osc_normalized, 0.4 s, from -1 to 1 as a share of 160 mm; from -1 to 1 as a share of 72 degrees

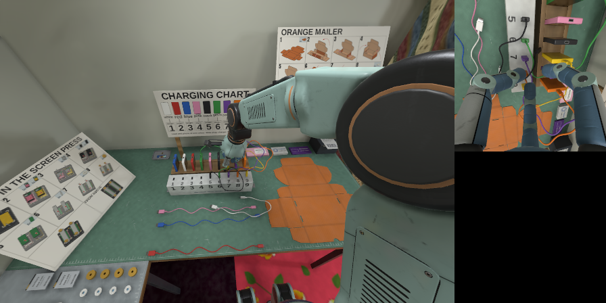R 486 143 211, 24 12 -96, 84 -52 14, 23, tips 0 -15 146, 23 14 147, -14 7 147. Base. Camera 54 201 695, 70 -8 -71, -12 -99 0

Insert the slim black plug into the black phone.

[-0.235, -0.120, 0.060, -0.084, 0.148, 0.019, 0.68, 0.000, 0.000, 0.000, 0.000, 0.000, 0.000, 0.000, 0.000, 0.000, 0.000, 0.000, 0.000]
